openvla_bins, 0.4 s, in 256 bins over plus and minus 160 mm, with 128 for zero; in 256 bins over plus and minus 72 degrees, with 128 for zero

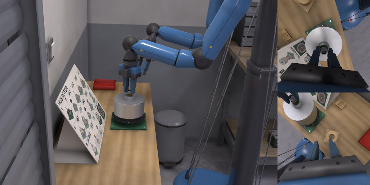R 8 -108 1856, -30 95 7, -78 -28 56, 34. L -43 -11 1674, -3 91 41, 82 26 -51, 28. Base. Camera 838, 3 -91 -41

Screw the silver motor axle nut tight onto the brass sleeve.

128 128 128 128 128 128 91 128 128 128 128 128 128 0 128 128 128
